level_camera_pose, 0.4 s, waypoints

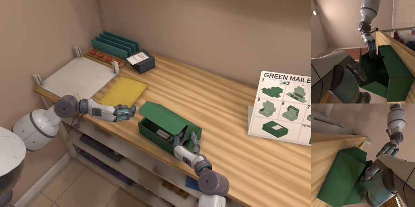R 105 861 637, 25 11 96, -97 1 25, 0, tips 15 47 152, 30 67 154, 6 68 153. L -155 805 744, 72 39 58, -69 28 67, 32, tips 21 -32 153, 30 -84 154, 5 -85 154. Base. Camera 1770, -3 72 69, 100 4 0
R526715409525511596403501525000t500500500i500500500m500500500 L461701436572539558431528567032t500500500i500500500m500500500 B500500500

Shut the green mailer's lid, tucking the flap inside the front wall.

R526716409525511596403501525000t501508498i500495498m500498499 L463694435559556558419538545039t500504500i500496500m500497500
